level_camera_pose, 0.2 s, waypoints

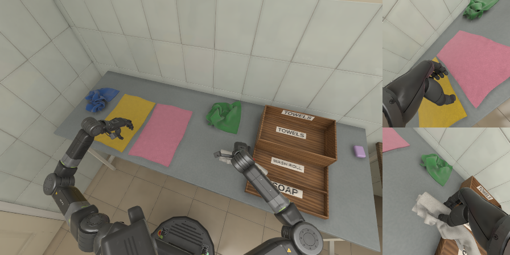R 162 876 377, 1 100 2, 25 -2 97, 9, tips 19 30 126, 22 55 127, 4 53 125, -13 49 123, -27 49 109. L -431 858 527, 0 100 0, -54 0 -84, 59, tips 15 -10 125, 21 -84 125, 4 -84 125, -13 -85 122, -28 -87 109. Base. Camera 1010, -6 84 54, 100 7 0
R540719344501600502525498597009t500500500i500500500m500500500r500500500l500500500 L392714382500600500446500416059t500500500i500500500m500500500r500500500l500500500 B500500500

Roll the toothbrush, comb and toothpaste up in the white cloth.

R532719346501600501523499597000t498521494i498489496m500495498r501496498 L392714382500600500446500416060
